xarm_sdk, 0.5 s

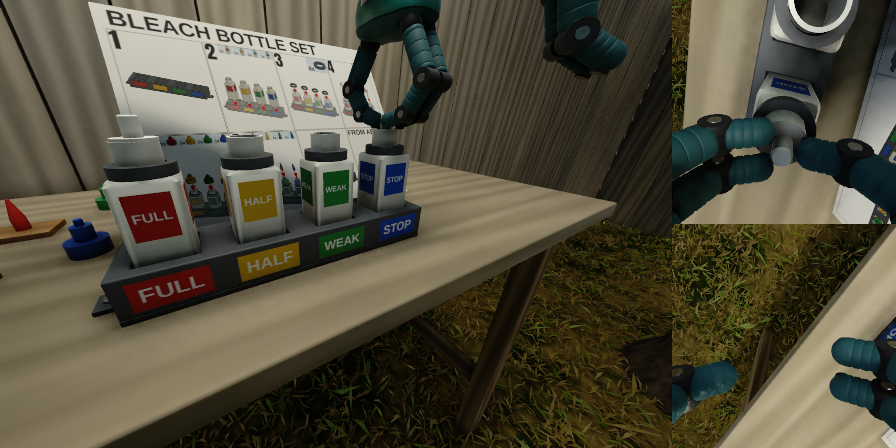R 359 -199 173, 0 1 -100, 39 92 1, 52, tips 0 -35 132, 12 34 134, -12 34 133. L 486 -56 133, -4 1 -100, 77 64 -2, 11, tips 0 15 130, 12 -13 131, -12 -13 131. Base. Head 0 25. Camera 189 0 148, 91 0 -42, 0 -100 0
right.set_servo_cartesian([359.1, -199.3, 173.5, 179.5, 0.0, 157.2])
right.set_gripper_position(352)
right.move_thumb(0.0, -35.3, 132.1)
right.move_index(11.5, 34.2, 133.6)
right.move_middle(-11.5, 33.8, 133.3)
left.set_servo_cartesian([486.4, -56.5, 132.8, -178.6, -1.9, 129.6])
left.set_gripper_position(76)
left.move_thumb(0.0, 15.2, 129.5)
left.move_index(11.5, -13.3, 130.6)
left.move_middle(-11.5, -13.2, 130.9)
base.move(0.0, 0.0, 0.0)
head.move(0.0, 24.5)

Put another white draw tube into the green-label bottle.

right.set_servo_cartesian([359.1, -199.2, 173.2, 179.5, 0.0, 157.2])
right.set_gripper_position(356)
right.move_thumb(0.0, -36.0, 132.6)
right.move_index(11.5, 34.5, 133.6)
right.move_middle(-11.5, 34.0, 133.7)
left.set_servo_cartesian([468.6, -15.4, 161.0, -178.6, -1.9, 130.1])
left.set_gripper_position(152)
left.move_thumb(0.0, 20.5, 129.5)
left.move_index(11.5, -19.0, 130.6)
left.move_middle(-11.5, -19.1, 130.8)
base.move(0.1, -0.1, 0.0)
